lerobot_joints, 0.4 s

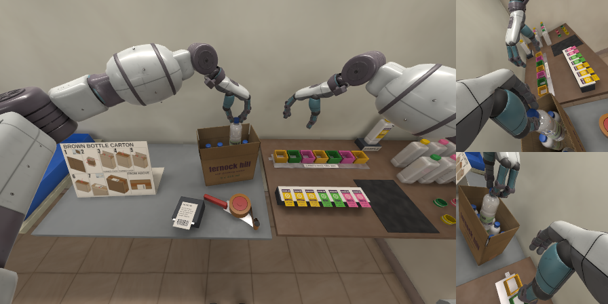R joints 80 64 -60 105 84 -66 -2, 692 -301 1163, 1 -1 -100, 77 63 0, 85, tips 21 5 153, 34 110 155, 9 111 155. L joints 96 34 -79 97 94 -62 -12, 681 -35 1174, 0 0 -100, -28 96 0, 18, tips 22 -39 153, 33 -75 154, 9 -79 155. Torso joints 550. Base. Head 0 46. Camera 134 0 1531, 70 0 -72, 0 -100 0
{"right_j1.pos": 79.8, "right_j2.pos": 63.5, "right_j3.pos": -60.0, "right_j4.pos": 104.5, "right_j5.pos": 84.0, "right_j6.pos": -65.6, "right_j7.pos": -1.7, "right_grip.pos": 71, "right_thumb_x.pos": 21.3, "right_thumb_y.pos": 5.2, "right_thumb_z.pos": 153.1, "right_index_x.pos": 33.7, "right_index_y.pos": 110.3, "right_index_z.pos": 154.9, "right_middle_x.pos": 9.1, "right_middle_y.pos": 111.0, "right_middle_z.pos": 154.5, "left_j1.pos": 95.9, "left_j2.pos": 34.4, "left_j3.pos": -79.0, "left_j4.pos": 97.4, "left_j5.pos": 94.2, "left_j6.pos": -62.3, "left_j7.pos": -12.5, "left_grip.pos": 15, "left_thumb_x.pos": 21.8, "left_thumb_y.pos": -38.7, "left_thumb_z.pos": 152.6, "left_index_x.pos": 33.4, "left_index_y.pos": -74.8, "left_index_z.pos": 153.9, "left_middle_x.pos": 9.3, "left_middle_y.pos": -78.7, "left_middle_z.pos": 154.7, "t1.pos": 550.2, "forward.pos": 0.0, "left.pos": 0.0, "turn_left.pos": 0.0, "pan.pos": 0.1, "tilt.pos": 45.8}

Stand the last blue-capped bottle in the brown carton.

{"right_j1.pos": 79.6, "right_j2.pos": 63.5, "right_j3.pos": -60.1, "right_j4.pos": 104.5, "right_j5.pos": 84.0, "right_j6.pos": -65.6, "right_j7.pos": -1.7, "right_grip.pos": 72, "right_thumb_x.pos": 20.7, "right_thumb_y.pos": 5.1, "right_thumb_z.pos": 153.0, "right_index_x.pos": 33.7, "right_index_y.pos": 110.1, "right_index_z.pos": 154.9, "right_middle_x.pos": 8.7, "right_middle_y.pos": 111.5, "right_middle_z.pos": 154.8, "left_j1.pos": 91.6, "left_j2.pos": 34.6, "left_j3.pos": -80.9, "left_j4.pos": 97.7, "left_j5.pos": 90.7, "left_j6.pos": -58.5, "left_j7.pos": -13.4, "left_grip.pos": 2, "left_thumb_x.pos": 21.7, "left_thumb_y.pos": -64.7, "left_thumb_z.pos": 143.6, "left_index_x.pos": 31.4, "left_index_y.pos": -63.0, "left_index_z.pos": 149.9, "left_middle_x.pos": 8.3, "left_middle_y.pos": -61.7, "left_middle_z.pos": 146.7, "t1.pos": 551.1, "forward.pos": 0.0, "left.pos": 0.0, "turn_left.pos": 0.0, "pan.pos": 0.2, "tilt.pos": 45.9}
